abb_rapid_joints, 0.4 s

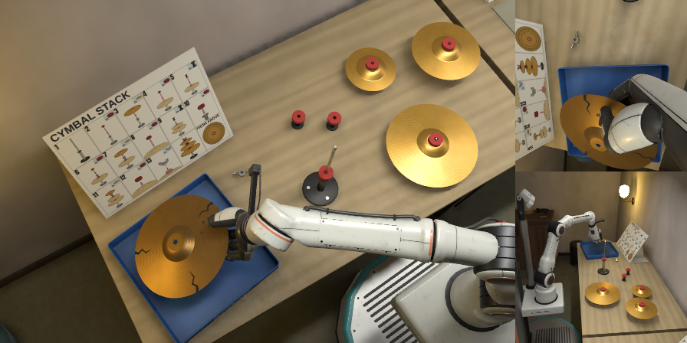R joints -48 19 79 -22 63 156, 578 533 184, 56 71 -43, -14 -43 -89, 0, tips 32 97 146, 30 110 180, 5 105 179, -18 102 173, -39 102 155. Torso joints 341. Camera 253 585 1335, 29 -20 -94, -55 -83 0
MoveAbsJ [-48.3,18.7,79.2,-22.1,63.4,155.6], vmax, fine, tool0;
g_MoveTo 0.0;
Set_thumb [32.5,96.6,146.2];
Set_index [29.9,109.6,179.6];
Set_middle [5.4,104.6,179.3];
Set_ring [-17.6,101.8,173.0];
Set_little [-39.1,102.0,155.1];
Set_torso [341.0];

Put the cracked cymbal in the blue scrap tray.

MoveAbsJ [-48.8,21.9,76.3,-22.3,63.8,156.6], vmax, fine, tool0;
Set_thumb [33.7,108.5,133.8];
Set_index [29.9,96.9,178.2];
Set_middle [5.8,98.4,177.8];
Set_ring [-17.4,99.7,172.5];
Set_little [-38.9,101.6,155.1];
